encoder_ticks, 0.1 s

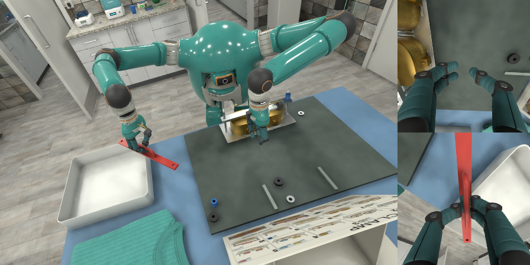R joints 129 64 -95 77 110 -91 62, 587 -235 131, -1 -4 -100, 92 -39 1, 0, tips 0 1 142, 12 1 144, -12 1 144. L joints 135 67 -101 100 -67 79 79, 511 171 102, 0 -1 -100, 92 40 0, 19, tips 0 19 146, 12 -18 146, -12 -18 147. Torso joints 399. Base. Camera 1052 151 686, -68 -24 -70, -16 97 -18
3520,2773,971,2929,3299,1014,2755,0,0,1,142,12,1,144,-12,1,144,3582,2809,897,3190,1288,2950,2952,19,0,19,146,12,-18,146,-12,-18,147,399,0,0,2048

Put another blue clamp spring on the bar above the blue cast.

3522,2774,972,2931,3300,1012,2757,0,0,23,126,12,-17,133,-12,-17,133,3582,2810,897,3192,1288,2949,2953,19,0,18,146,12,-18,146,-12,-17,147,399,3,-6,2049
